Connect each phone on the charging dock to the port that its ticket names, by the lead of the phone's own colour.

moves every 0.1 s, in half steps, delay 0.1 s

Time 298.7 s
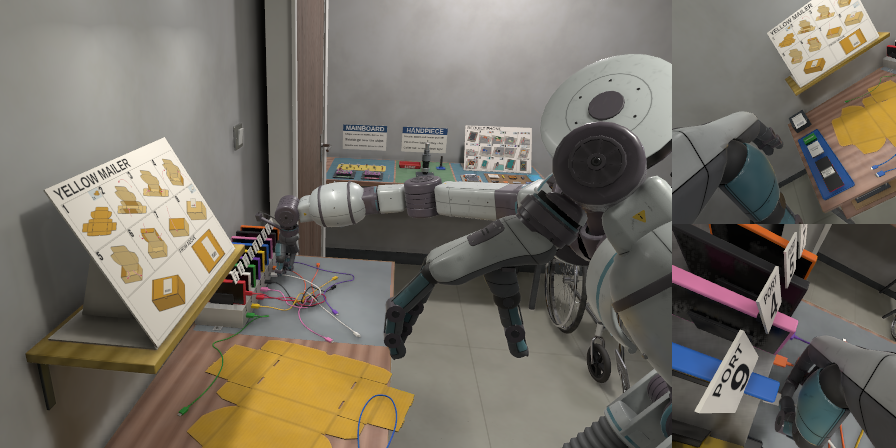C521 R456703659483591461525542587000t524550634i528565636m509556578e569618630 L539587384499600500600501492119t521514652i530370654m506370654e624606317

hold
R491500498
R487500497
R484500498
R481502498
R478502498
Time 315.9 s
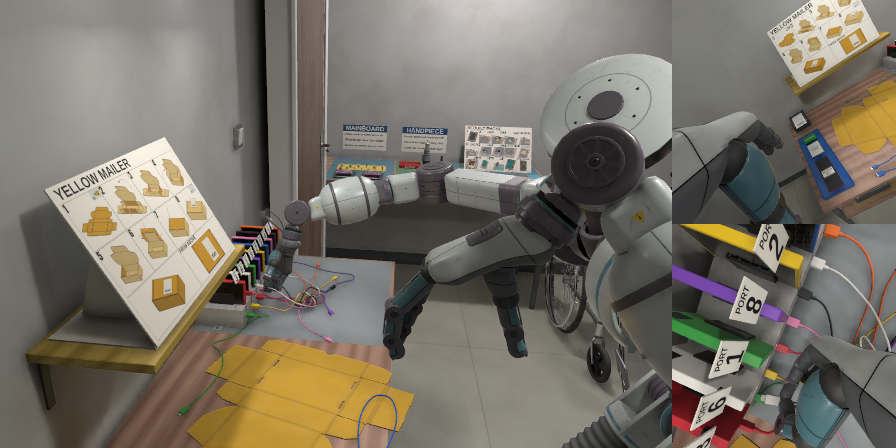C521 R451686602468546417506588547000t524547634i528565636m509554586e580610640 L539588384500600500600500493119t521514652i530370654m506370654e624606317

R501496496537508488500m500500502
R501496496537506488500m500500502
R501496496537506488500
R501496496538508487500m500500501
R501496496538508487500m500500501e459466468
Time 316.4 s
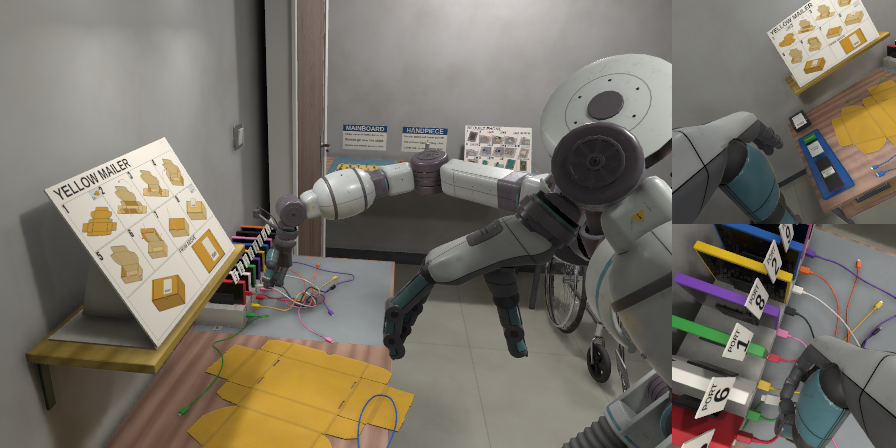C521 R452686603469575442519565574000t524547634i528565636m509554589e574601637 L539588384500600500600500493119t521514652i530370654m506370654e624606317

R499496494537508488500
R501496493535508487500
R502498494537508486500
R499498494535508487500
R499500494531506489500
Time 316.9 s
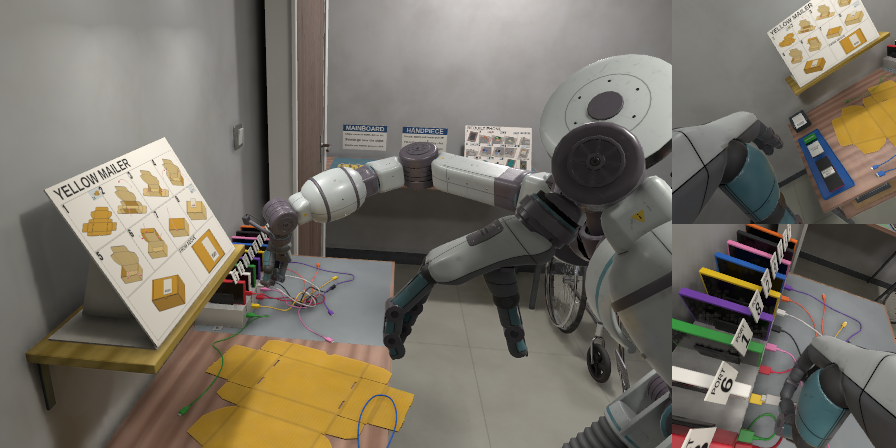C521 R452685603474592472530535589000t524547634i528565636m509554590e564594628 L539587384499600500600501493119t521514652i530370654m506370654e624606317

R501498496522504492500
R501500498512502494500m500500501
hold
hold
hold
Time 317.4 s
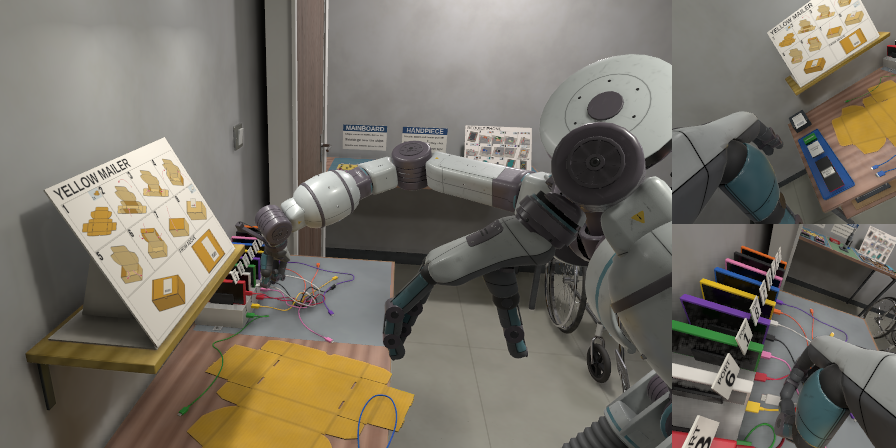C521 R453685603478596485533522592000t524547634i528565636m509554590e558592622 L539588384499600500600501493119t521514652i530370654m506370654e624606317

Rt501503499i501497498
R500500497t501506497i501494496m500500499
R500500497506502499500t502511495i502490494m500500496
R500500497514502498500t501508496i501492495
R498498496525500497500t500505498i500495497m500500496
